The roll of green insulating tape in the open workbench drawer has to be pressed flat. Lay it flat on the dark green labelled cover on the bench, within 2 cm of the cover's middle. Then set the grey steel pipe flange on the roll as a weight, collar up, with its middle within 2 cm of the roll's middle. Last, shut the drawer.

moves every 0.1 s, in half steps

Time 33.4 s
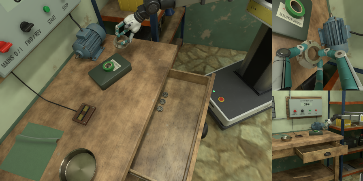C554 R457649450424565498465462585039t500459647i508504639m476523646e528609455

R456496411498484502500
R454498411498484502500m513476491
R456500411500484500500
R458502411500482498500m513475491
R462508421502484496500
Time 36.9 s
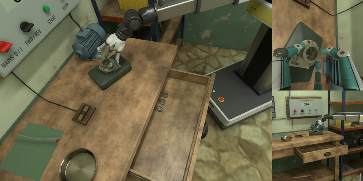C554 R439651415429568482445463575061t500450647i519511643m462523647e507609432

R502494502t500492500i525514504m492504500
R502496500500500502500t500496500i517510502m495502500
R500498500t500499500
Rt500502500i504503500
hold
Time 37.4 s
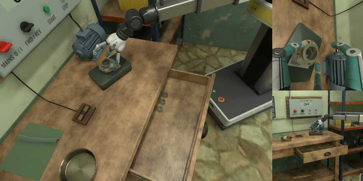C554 R439650415428567481446463575090t500444647i544526647m455526647e508609433

R502498500500500502500t500503500
R510490504498500506500t500503500i501500500
R522482505496500510500
R540474511496500516500
R558474504496500516500
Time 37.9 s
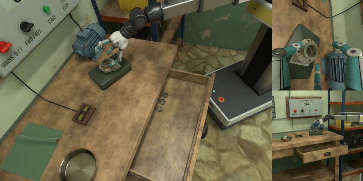C554 R444647416423561480449460576089t500447647i545526647m455526647e515609435

R577484480
R587498452498502502500
R584504430500504498500
R578506420502506496500
R574508416502506496500
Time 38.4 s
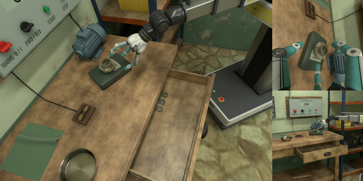C554 R465645403421559482452459578089t500447647i545526647m455526647e536609423

R574508414500504496500
R576506416500504496500
R578506418500504496500
R580506420500504496500
R582508426502504496500
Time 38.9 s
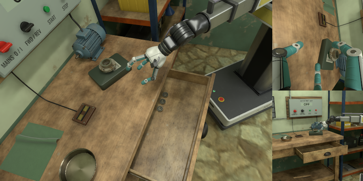C554 R485647381422561485454461580089t500447647i545526647m455526647e553609403

R586508430502504496500
R592506434500504496500
R596506441500504496500
R599508449500504496500
R603508457500504496500
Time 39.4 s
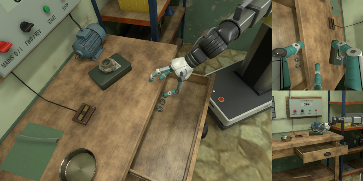C554 R509649364424564489456461581089t500447647i545526647m455526647e574609388

R605506461500504496500
R607506465500504496500
R607508469500506496500
R607508475500506494500
R609508479500504496500
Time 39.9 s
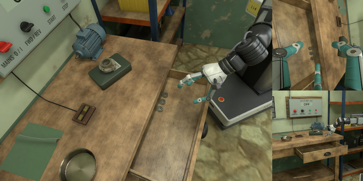C554 R538650355426567493459463583089t500447647i545526647m455526647e598609379

R612506485500504496500
R612506489502504496500
R610508493502504494500
R606508497500506494500
R590506502
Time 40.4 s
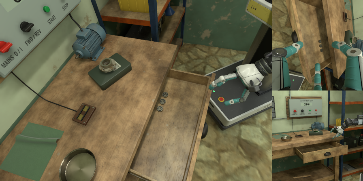C554 R567652352428569496461464585089t500447647i545526647m455526647e621609377

R570504504500502496500
R548504505500502498500
R530502503500502498500
R514502502
hold
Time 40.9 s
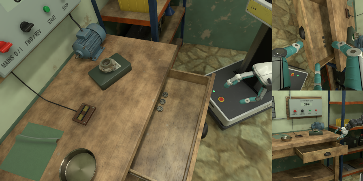C554 R579652353429570497462465585089t500447647i545526647m455526647e631609378

hold
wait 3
R500506500
R500514500e500514498
R500524500e500524498
R500532500e500532498
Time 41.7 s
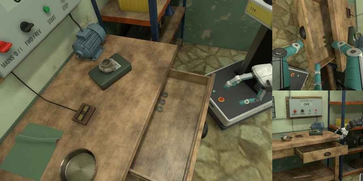C554 R579655353429571497462465585089t500447647i545526647m455526647e631612378

R500540500e500540498
R500546500e498544498
R500554500e496546498
R498558500e494546498
R498556500e494546498
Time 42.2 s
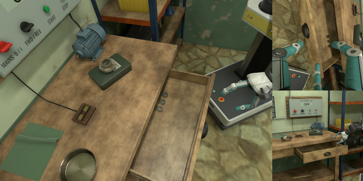C554 R579668353430572497461465585089t500447647i545526647m455526647e630623378

R500554500e498544498
R500552500e500544500
R500552500e500544500
R500552500e500544500
R500552500e500544500
